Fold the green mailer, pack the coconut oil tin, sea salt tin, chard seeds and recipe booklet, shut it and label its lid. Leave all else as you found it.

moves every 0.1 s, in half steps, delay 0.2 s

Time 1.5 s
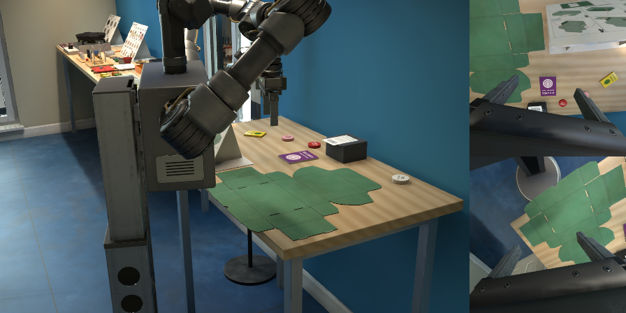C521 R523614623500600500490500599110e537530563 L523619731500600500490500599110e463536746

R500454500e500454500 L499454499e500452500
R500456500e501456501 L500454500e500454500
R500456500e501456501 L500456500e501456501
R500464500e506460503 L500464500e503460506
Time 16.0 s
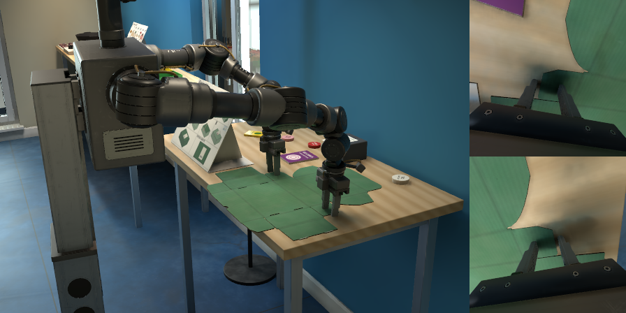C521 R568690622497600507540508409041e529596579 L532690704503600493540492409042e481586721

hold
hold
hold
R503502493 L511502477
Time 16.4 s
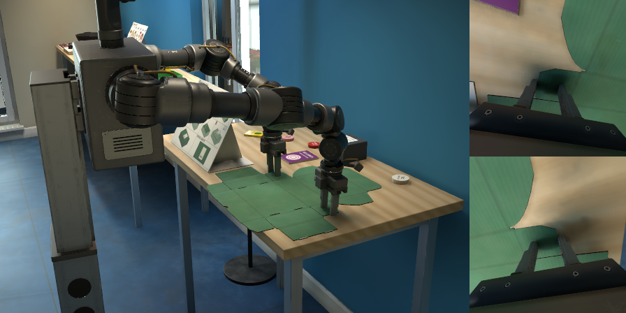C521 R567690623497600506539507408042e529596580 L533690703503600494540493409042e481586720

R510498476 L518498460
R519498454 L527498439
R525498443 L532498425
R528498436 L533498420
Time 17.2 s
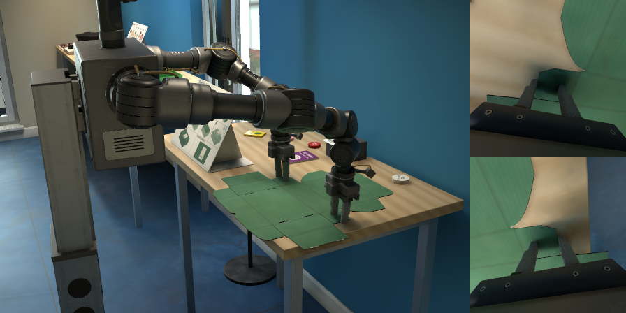C521 R574690607497600507539507408042e535594564 L540690687503600493540493409042e489588708

R526498440 L532498425
R524498444 L529498427
R521498450 L527498434
R512498472 L517498456
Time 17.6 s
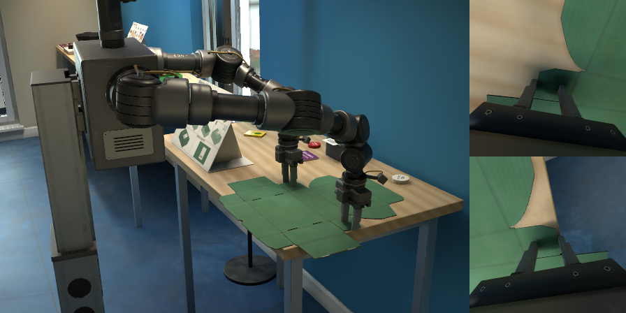C521 R579690595497600507539507408042e537594556 L545690675503600493540493409042e494590697

L510498476
L503498490
hold
hold
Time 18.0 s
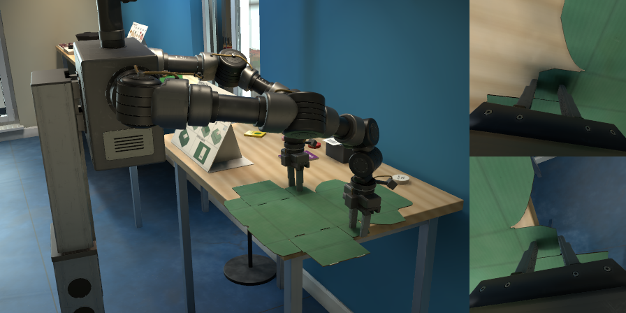C521 R582690589497600507540507408042e537594554 L548690668503600493540493409042e495591693

hold
R497480510512500506500 L503480490489502495500
R495460513521500509500 L505460489479502491500
R491442521528500512500 L508442484471500487500
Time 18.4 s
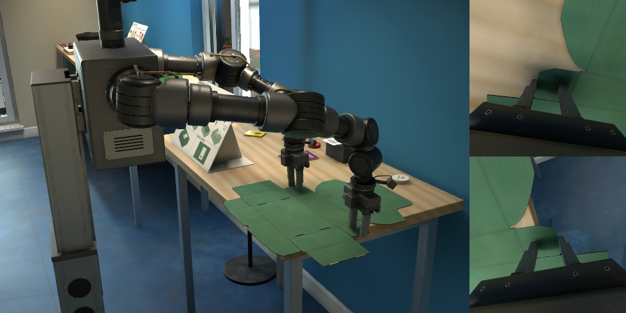C521 R582690589497600507540507408042e538593553 L548690668503600493540492409042e495590694

R484438529531500512500 L509438474468500486500
R482440540532500514500 L515440462468500486500
R482450540532498514500 L517448458469502488500e478488541
R492464520529498513500 L508462480472502488500e473494549
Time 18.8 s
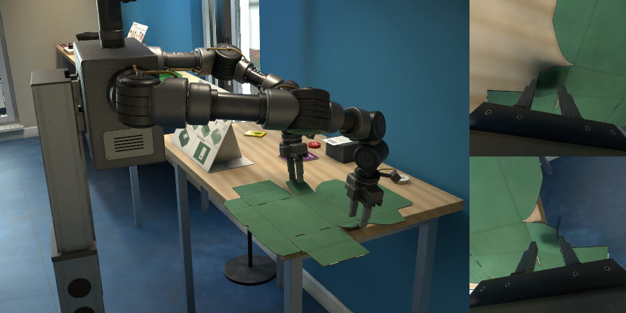C521 R581679591490597523538525411042e539588543 L549680666511597476538474411042e490586707

R504484492525498511500 L494482509476500490500
R518518460 L482518540
R521548450507500503500 L477548551493500497500
R515570460 L480570541
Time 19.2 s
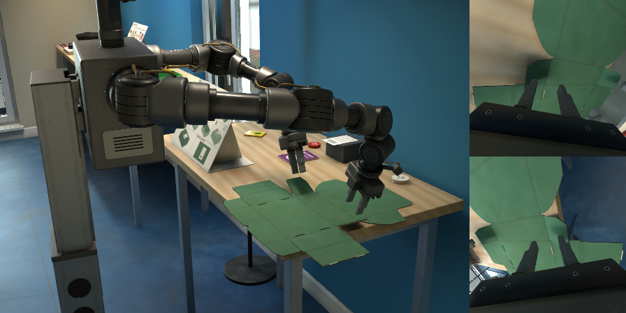C521 R580674593483591539536542417040e539588539 L549674664517591461536458417040e484586716

R508570480 L492568520
R497548510 L505548489
R488518531 L514518468
R484484539 L516484461
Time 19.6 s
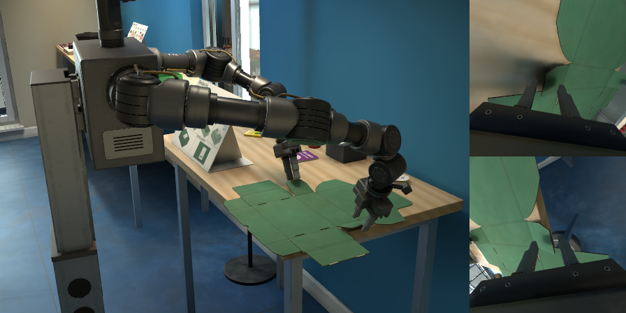C521 R583686587482590540536544418040e538597543 L546686671517590460535456417040e482594717

R483464532 L513462466
R482448537 L515448462
R477446551 L520446449
R473456561 L526456440
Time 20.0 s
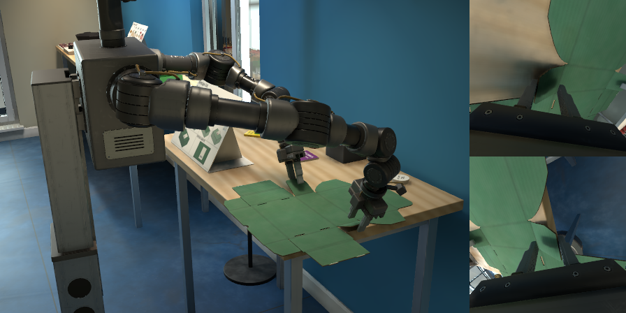C521 R580683593482590540536544417040e538594542 L549683664517590460535456417041e485592713

R473472566 L528472433
R472494567 L530492432
R472512567 L528512433
R473532561 L526532440
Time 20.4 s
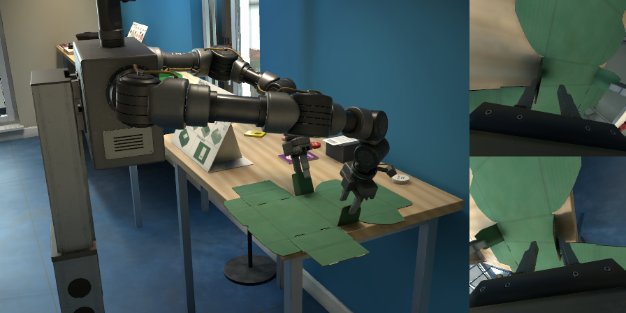C521 R575675605483590540536543417040e539590544 L554675653517590460535456417041e491589704

R477544551 L521544450
R484548533 L516548467
R491544521 L509544479
R496528508 L503528490
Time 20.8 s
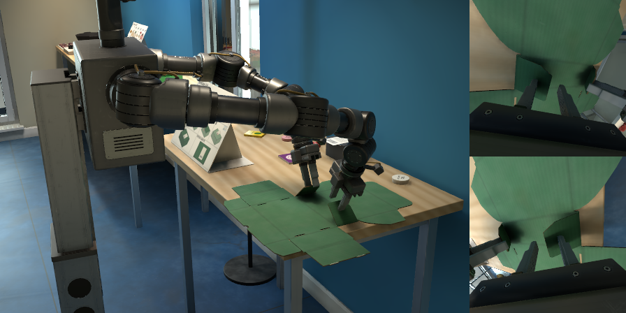C521 R571681616482590540536544417040e537596552 L559681642517590460535456417040e495594692

R498506504 L500506497
R496476498496500498500 L496474501503500500500
R493446490490500497500 L487446502508500504500
R474428464485500493500e518438436 L456428504515500507500e501430532
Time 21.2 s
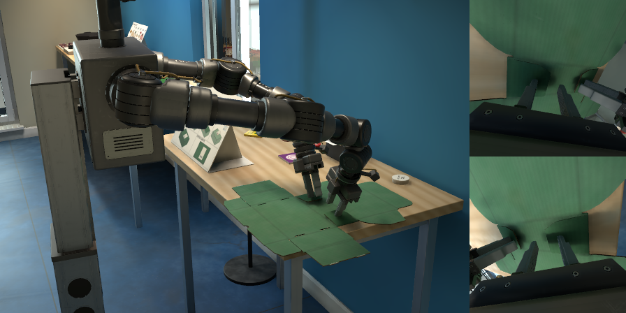C521 R570685617483590540536543417040e537597553 L560685640517590460535457417040e495596690

R449432436483500493500 L417434505519500509500
R426454408480500492500 L384454509521500509500
R418474399480500492500 L369474510521500509500
R416492393480500492500 L364494513520500510500
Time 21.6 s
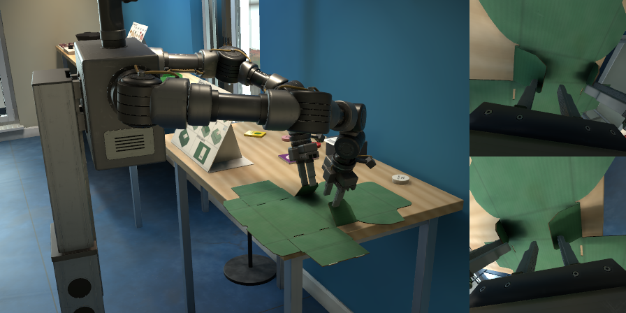C521 R564673609487594530537533413040e539586537 L550673641514594469537466413040e494584699

R418502392481500494500 L365504518517500510500e486482535
R420512388484500494500 L365512521516500508500
R421518387485500496500 L363516522516500508500
R423524385485500496500 L363526522516500508500
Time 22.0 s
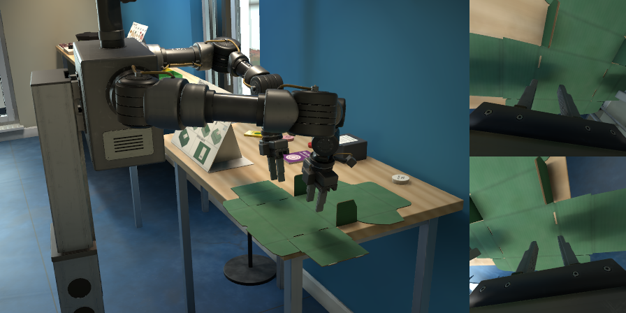C521 R548672589493598518539519410040e537584519 L524672644508598481539480410040e490580706

R429532394487500495500 L373532522513502508500
R446554421490498497500 L403556515509502506500
R463574452e485542476 L439574507
R481574484e494540499 L473576500
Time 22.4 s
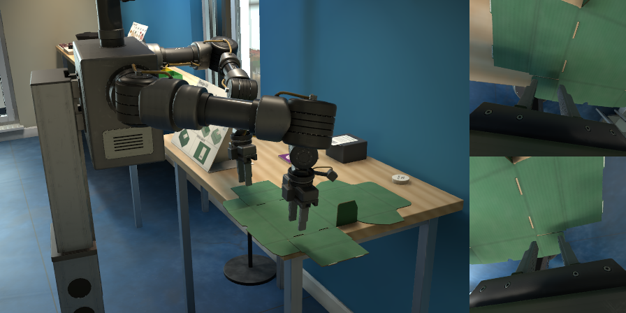C521 R534677568497600509539510408040e532587504 L499677648505599491539490409040e488585709

R490560500 L494560495
R493532515 L507532485
R490514520 L506514478
R492500516 L508502480
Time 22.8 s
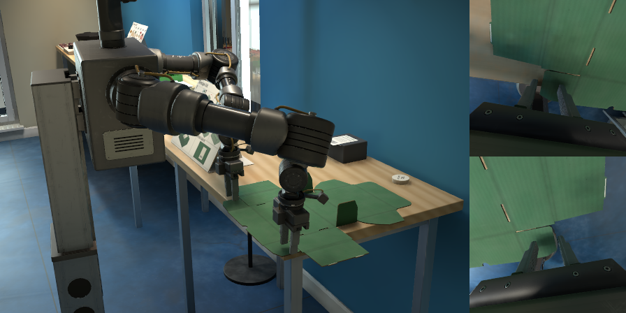C521 R530690565496600508540509409040e532594505 L494690647503600492539491408040e488595707

R496500508
hold
hold
R494478509511502505500 L501480492487500495500e487490524
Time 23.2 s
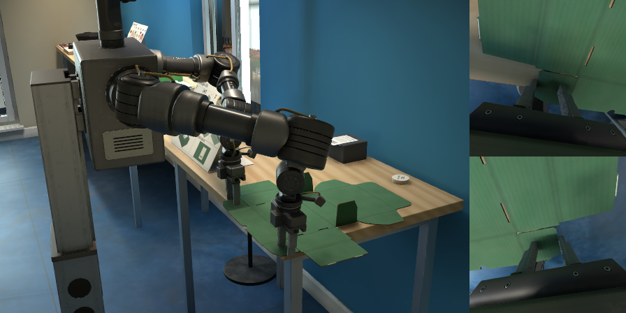C521 R529690566497600507540508409042e532595507 L495690646503600494539493408042e489595705

R489456513520502508500 L501458487479500491500e477478551
R487438519528502512500 L504440482471500487500
R485436528531500512500 L507436473468500486500
R484438539532500514500 L515438462465500486500
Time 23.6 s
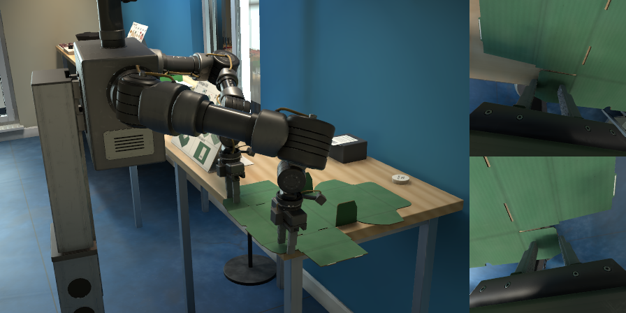C521 R528686567494599514538515409042e530592500 L495686645506599487539485409043e486591712

R483448542532498514500 L518446460466500487500
R492464520529498513500 L508462480470500489500
R505484489525500511500 L495482511476500490500
R518518460 L484518539485500493500
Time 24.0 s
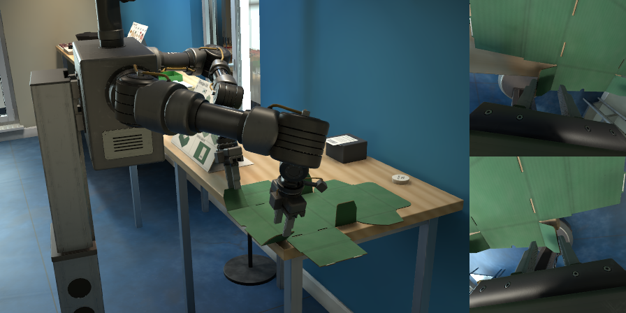C521 R526674572486594532537534414041e526589492 L497675640514594468537465414041e480590722

R520548449507500503500 L477548551
R514570458503500500500 L480570541497500500500
R509570479 L491570521e469548515
R499548508 L505548489e502532489
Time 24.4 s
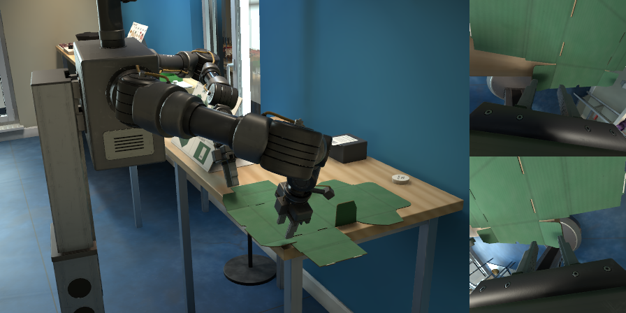C521 R528679565483590539535543417040e521593484 L494679647517590460535456417040e467598733

R488518531 L516518467
R482486537 L516484461
R483464534e516484518 L513464466
R484448539e517472517 L515448462
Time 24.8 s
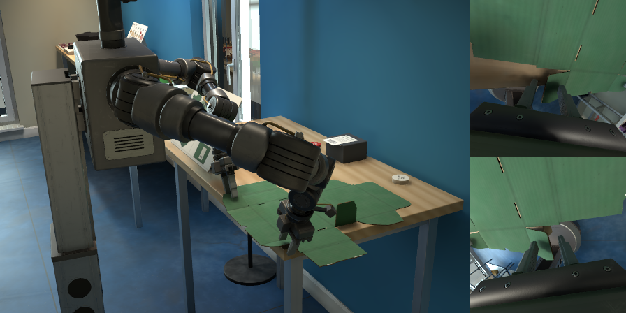C521 R528687567483590540535544417040e522597487 L495687645517590459535456417040e470602729

R478444552 L521444450
R474456563 L527454439
R474474563 L529472435
R472494567 L530494432
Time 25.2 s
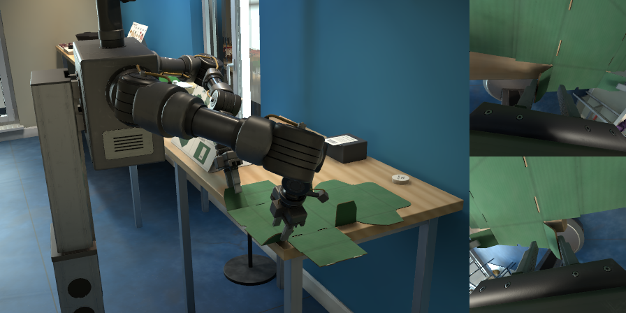C521 R524677576483590540535544417040e526593492 L498678637517590460535456417041e478596722

R472510567 L528512433
R473530561 L524532441e531524441
R477544551 L519544452
R486548535 L513548466
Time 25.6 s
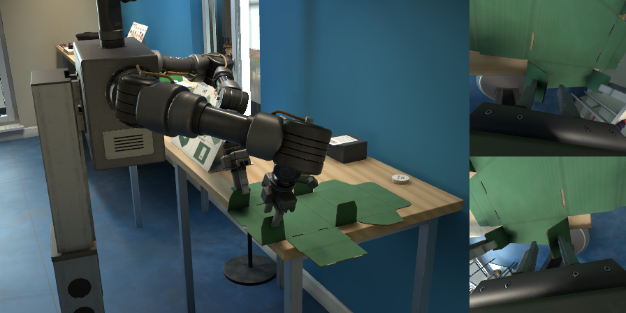C521 R519677588483590540535543417040e531596504 L504677624517590460535456417041e486597709

R491544521 L508542477
R496526508 L505526489
R497512502
hold
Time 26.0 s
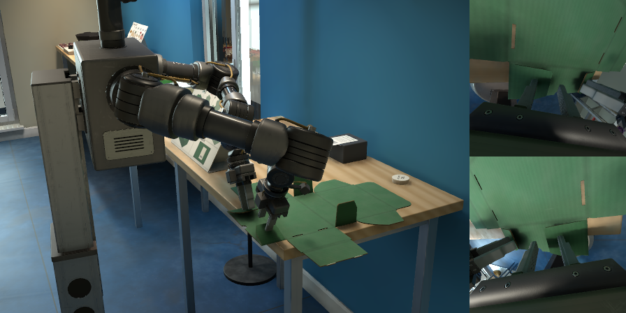C521 R516685595483590540535543417040e531602509 L506685618517590460535456417040e488603704

hold
R499478496497500500540 L498476504503500500540
R501452494492502499540e514456510 L496448508508496504540
R513432501486520498540e521440522 L492424516514478510540
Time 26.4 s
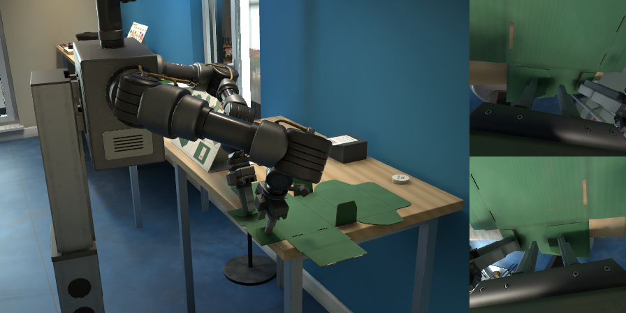C521 R516685595483590540535543417040e532602509 L506686618517590460535457417040e488603704

R520436510483540497532e524440540 L486424525518456514527
R526458523482558498500e522462555 L485440530520438518500
R529480531483568500500e520478569 L488458531518428519500
R530496535484574502500e517490579 L489474530516424518500e520442446
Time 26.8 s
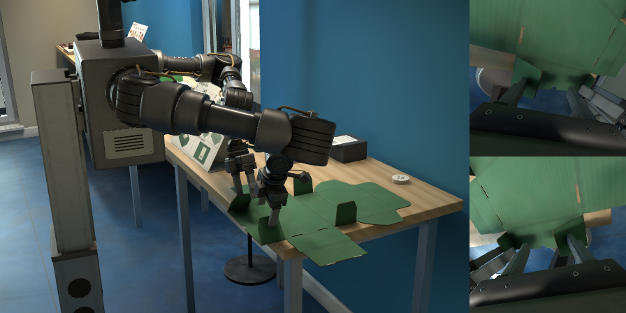C521 R519674595491594534521535409085e536591515 L504672621517594471552467422084e493588698

R531502537484574502500e516488584 L489480530514422517500e523434449
R531506539485574506500e512492585 L488484528512422516500e515436455
R529512543487574509500e508498583 L485486528510422517500e509438461
R531516547489574515500 L486492525506422515500e505458472
